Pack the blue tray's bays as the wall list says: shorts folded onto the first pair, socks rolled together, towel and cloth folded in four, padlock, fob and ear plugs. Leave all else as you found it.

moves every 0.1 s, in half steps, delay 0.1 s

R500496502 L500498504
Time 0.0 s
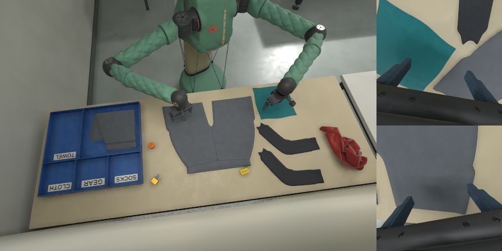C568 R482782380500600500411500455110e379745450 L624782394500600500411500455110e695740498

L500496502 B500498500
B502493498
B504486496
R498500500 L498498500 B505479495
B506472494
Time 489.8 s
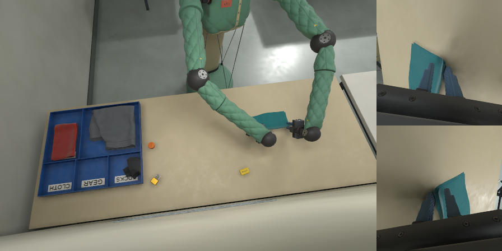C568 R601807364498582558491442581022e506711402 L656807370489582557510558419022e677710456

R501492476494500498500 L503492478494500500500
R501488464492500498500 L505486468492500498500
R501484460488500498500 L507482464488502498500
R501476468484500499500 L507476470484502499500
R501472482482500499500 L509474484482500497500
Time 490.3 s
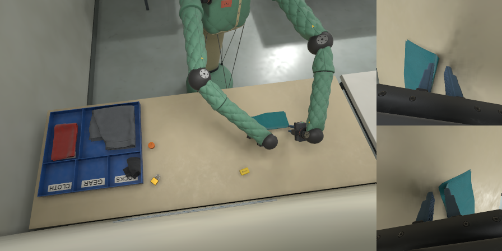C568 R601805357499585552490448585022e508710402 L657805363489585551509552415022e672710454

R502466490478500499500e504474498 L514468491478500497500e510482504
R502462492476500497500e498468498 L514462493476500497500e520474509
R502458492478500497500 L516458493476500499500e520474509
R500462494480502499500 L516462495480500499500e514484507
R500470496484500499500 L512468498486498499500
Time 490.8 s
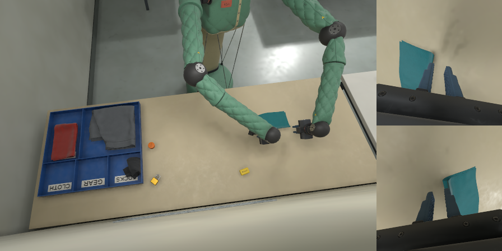C568 R602796353501594534489466593022e502698401 L660796359491594533510534406022e684697459

R500480498490500498500 L508478500490498498500
R500488500 L506488502494500500500
hold
R498496502
L498496502
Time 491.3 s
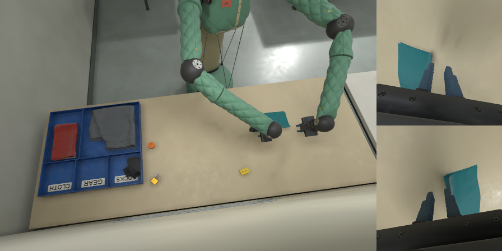C568 R602792352502596526490474596022e499693401 L663792358492596525511526404022e689692463

hold
hold
R502492506496492500518 L510486512498504498500
R506486510494486498500 L521476521494508498500
R511480514492478498500 L533462531490510500500
R513476518490472498500 L541454539490514498500
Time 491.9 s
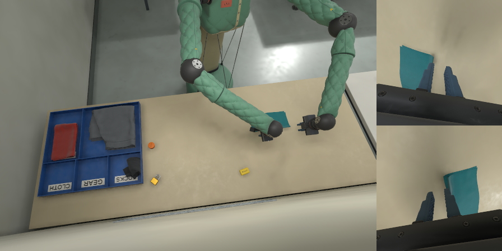C568 R603791352502597524484476596024e499691401 L665790360493597523508524403022e693689465

R515474517488470496500 L543452540490516498500
R513476516488468496500 L539454539488516498500
R513480516488468496500 L537458537488514498500
R515480515488470496500 L535460535490514498500
R515482517488470496500 L533462533490516498500e527484533
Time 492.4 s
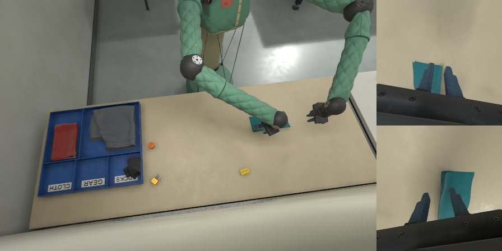C568 R606785356499599514456487589040e499686401 L676778370497599513494513401022e709679480

R515484517490470496500 L529464531488516498500
R515488517490468496500 L525466529488516498500
R517488517488468496500e526500499 L521468529490516498500
R515492519490468498500 L519472529492512498500
R515494519494468498500 L517476527496510500500
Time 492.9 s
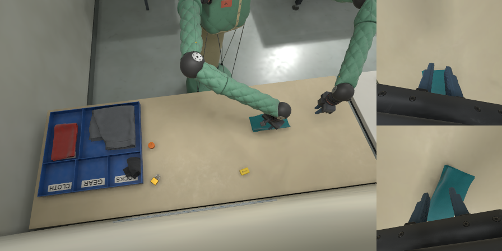C568 R611782361500600502432498573040e499682402 L684769378500600502479502402022e720671493

R515500519498468498500 L515478525498508500500
R517500519500468500500 L513478526500506500500
R517498521500468500500 L513478526500506500500
R519496523500466500500 L513478526500508500500
R517496523500468500500 L511478526500508500500
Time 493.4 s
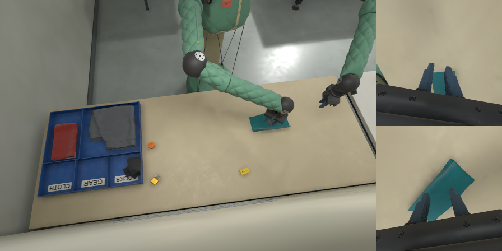C568 R617782366500600500412500548040e502682402 L689764385500600500472500404022e726669502

R517496523500466500500 L511478526500506500500
R517496521500466500500 L509482524502506500500
R519496521500468500500e530514501 L509486522502506500500
R519498523502468500500e534514501 L505486520500506500500
R519496523500468500500 L503488520500506500500
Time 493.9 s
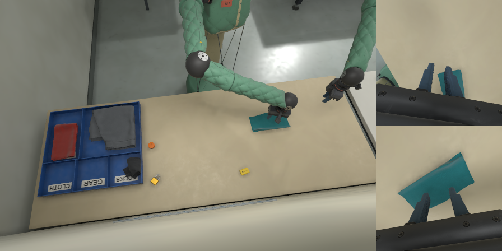C568 R622782372500600500402500518040e506683402 L693760392500600500465500406022e729667509

R517496521500470500500 L503490518500506498500
R515496517500474500500 L501492514500506498500e496502492
R511498514500480498500 L498492510500504500500e493504486
R506498510500486498500 L496494506500502500500
hold
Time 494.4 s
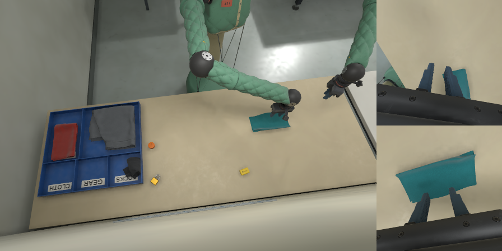C568 R627782377500600500400500492040e509683402 L694758395500600500460500408022e731666512

hold
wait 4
R496496502
hold
hold
hold
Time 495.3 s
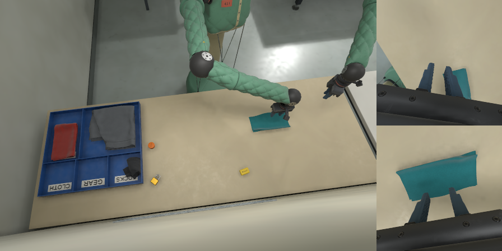C568 R627782377500600500401500489040e509683402 L694758396500600500460500408022e731666513

R498512500
R498528500
R500544502
R500556502
R500564502
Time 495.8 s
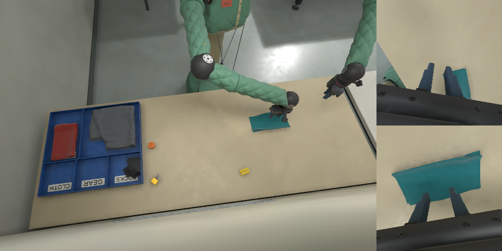C568 R628790377500600500401500489040e511687402 L694758396500600500460500408022e731666513

R500564502
R500554502e532544503
R498546504
R498534502
R498522500
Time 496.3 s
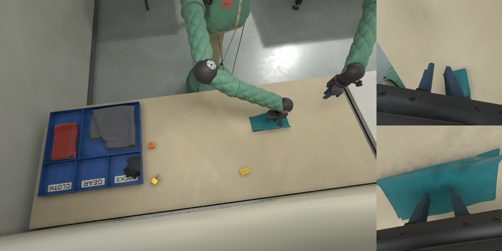C568 R628806377500600500401500489040e514696402 L694758396500600500460500408022e731666513

R498510502
hold
hold
R498502502
R498506502
R498506500
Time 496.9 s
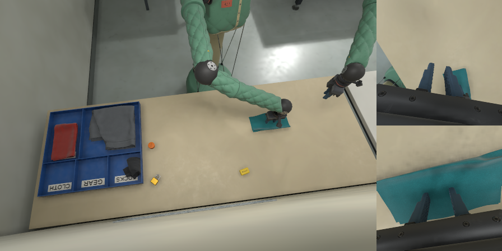C568 R628809377500600500401500489040e515699402 L694758396500600500460500408022e731666513

R498504500
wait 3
R496500502
hold
hold
R498502500500500500497
hold
